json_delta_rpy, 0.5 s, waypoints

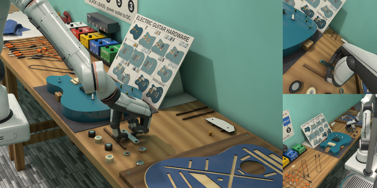R 460 -373 801, 3 0 -100, 99 11 3, 4, tips 25 47 154, 26 83 156, 9 62 97, -14 57 87, -30 57 78. Base. Camera -66 -1515 1520, 40 82 -41, 90 -43 2

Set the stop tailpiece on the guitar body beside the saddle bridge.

{"arm": {"position": {"x": -0.3, "y": -0.2, "z": 10.1}, "grip": 0.00, "thumb": {"thumb_x": 1.1, "thumb_y": 11.0, "thumb_z": -5.1}, "index": {"index_x": 1.6, "index_y": -10.9, "index_z": -5.2}, "middle": {"middle_x": 0.0, "middle_y": 0.0, "middle_z": -6.7}, "ring": {"ring_x": -0.9, "ring_y": 1.7, "ring_z": -6.3}, "little": {"little_x": -0.6, "little_y": 1.8, "little_z": -4.8}}}
